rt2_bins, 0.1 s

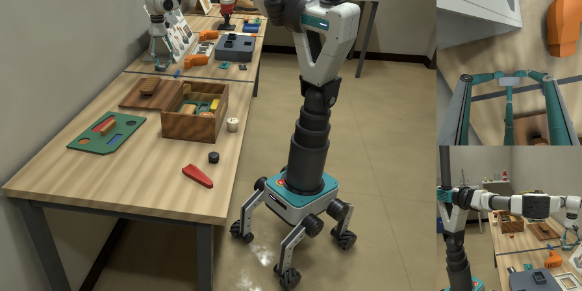R 357 -660 23, 0 0 -100, -4 100 0, 30, tips 0 -22 200, 19 10 200, -18 11 201. Base. Camera 1061 794 633, -49 -68 -55, -82 58 2

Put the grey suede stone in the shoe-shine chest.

0 130 137 137 127 128 120 232 128 128 128 128 128 128 128 128 128 128 128 128
